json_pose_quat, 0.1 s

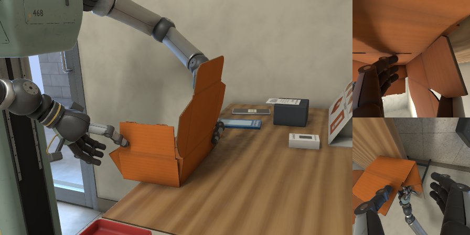R 346 -115 845, 47 57 -67, -87 20 -44, 84, tips 0 -52 144, 23 50 147, 0 50 146, -23 50 147. L 513 109 800, 20 -81 -56, 98 16 13, 56, tips 0 38 145, 23 -36 146, 0 -36 146, -23 -36 146. Base. Camera 793 -760 1135, -36 89 -28, 93 37 -5
{"right": {"position": [0.346, -0.115, 0.845], "rotation": [0.405, -0.629, 0.661, 0.049], "gripper": 0.084, "thumb": [0.000, -0.052, 0.144], "index": [0.023, 0.050, 0.147], "middle": [0.000, 0.050, 0.146], "ring": [-0.023, 0.050, 0.147]}, "left": {"position": [0.513, 0.109, 0.800], "rotation": [0.392, 0.594, 0.652, -0.261], "gripper": 0.056, "thumb": [0.000, 0.038, 0.145], "index": [0.023, -0.036, 0.146], "middle": [0.000, -0.036, 0.146], "ring": [-0.023, -0.036, 0.146]}, "base": [0.000, 0.000, 0.000]}

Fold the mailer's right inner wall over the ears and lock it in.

{"right": {"position": [0.360, -0.098, 0.843], "rotation": [0.403, -0.591, 0.698, 0.017], "gripper": 0.085, "index": [0.023, 0.051, 0.147]}, "left": {"position": [0.509, 0.109, 0.784], "rotation": [0.395, 0.596, 0.651, -0.254], "gripper": 0.053, "thumb": [0.000, 0.035, 0.145], "index": [0.023, -0.043, 0.149], "middle": [0.000, -0.036, 0.147], "ring": [-0.023, -0.036, 0.147]}}
